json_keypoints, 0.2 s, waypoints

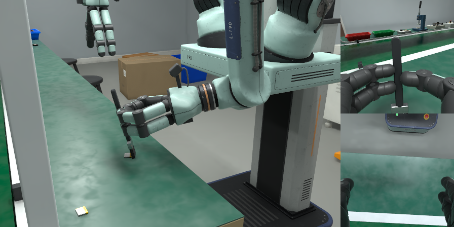R 554 -108 203, 0 0 -100, 0 100 0, 152, tips 0 -92 177, 15 90 178, -15 90 178. L 614 254 94, 88 -41 -22, -42 -91 2, 7, tips 0 17 158, 15 -13 159, -15 -14 159. Camera 821 896 341, -43 -84 -34, -89 46 -1
{"right": {"points": [553.8, -107.9, 323.0, 553.9, -194.1, 203.0, 553.8, -21.8, 203.0], "thumb": [0.0, -91.8, 176.7], "index": [15.2, 90.2, 178.2], "middle": [-15.2, 90.2, 178.2]}, "left": {"points": [507.9, 303.1, 121.0, 608.3, 241.4, 94.6, 619.8, 266.3, 94.1], "thumb": [0.0, 16.6, 157.6], "index": [15.2, -13.2, 159.4], "middle": [-15.2, -13.5, 159.0]}}

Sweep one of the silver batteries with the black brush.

{"right": {"points": [553.8, -107.7, 323.3, 553.9, -193.8, 203.3, 553.7, -21.5, 203.3]}, "left": {"points": [540.4, 289.3, 122.4, 642.5, 231.5, 95.3, 650.7, 249.7, 95.0], "thumb": [0.0, 3.1, 149.6], "index": [15.2, -1.3, 152.4], "middle": [-15.2, -3.1, 153.9]}}
